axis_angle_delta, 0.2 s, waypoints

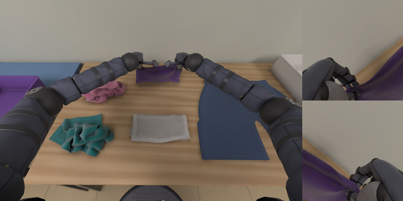R 734 -149 919, 32 1 -95, 94 7 32, 4, tips 17 44 121, 22 63 126, 4 63 125, -13 56 121, -27 58 110. L 735 62 922, 33 0 -94, -94 7 -33, 2, tips 16 -42 122, 21 -60 126, 4 -59 125, -13 -54 122, -28 -55 109. Base. Head 0 52. Camera 126 0 1393, 62 0 -78, 0 -100 0

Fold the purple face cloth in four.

right position: -1.5 0.1 -1.6; rotation: -0.21 -0.98 0.00 2.6; gripper: 0.0; thumb: 0.2 2.1 -1.1; index: -0.2 -1.8 -0.7; middle: 0.0 -0.8 -0.3; ring: 0.0 0.0 0.0; little: 0.0 0.0 0.0
left position: -1.6 -0.1 -1.7; rotation: 0.03 -1.00 -0.04 2.3; gripper: 0.0; thumb: 0.2 -2.3 -1.2; index: -0.1 1.8 -0.7; middle: 0.1 0.8 -0.4; ring: 0.0 0.0 0.0; little: 0.0 0.0 0.0
head: -0.1 -0.1
